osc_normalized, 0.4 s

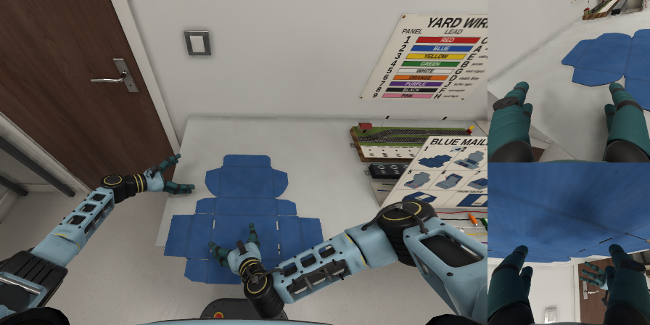R 322 34 847, 67 33 -66, -44 90 0, 112, tips 18 -66 131, 19 66 131, -19 66 131, -19 -66 131. L 556 232 854, 53 -74 -41, -85 -48 -24, 112, tips 18 66 131, 19 -66 131, -19 -66 131, -19 66 131. Base. Head 1 53. Camera 127 2 1504, 60 1 -80, 2 -100 0

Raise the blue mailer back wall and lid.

[0.000, 0.007, -0.049, -0.001, -0.012, 0.000, -1.00, 0.000, 0.000, 0.000, 0.000, 0.000, 0.000, 0.000, 0.000, 0.000, 0.000, 0.000, 0.000, 0.000, 0.000, 0.000, 0.000, 0.000, 0.000, -1.00, 0.000, 0.000, 0.000, 0.000, 0.000, 0.000, 0.000, 0.000, 0.000, 0.000, 0.000, 0.000, 0.000, 0.000, 0.000, 0.000, 0.000]
